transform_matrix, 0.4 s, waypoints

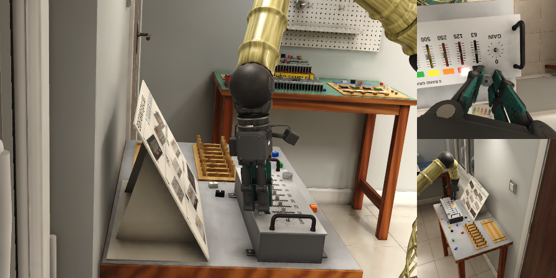R 767 -396 90, -3 15 -99, 97 24 1, 19. Camera 1751 52 517, -83 -48 -28, -52 85 7
matrix: -0.234 0.972 -0.026 0.767 0.960 0.235 0.152 -0.396 0.154 0.011 -0.988 0.090; gripper: 0.019

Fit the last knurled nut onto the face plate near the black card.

matrix: -0.236 0.972 -0.001 0.765 0.970 0.236 0.051 -0.391 0.050 0.011 -0.999 0.084; gripper: 0.000
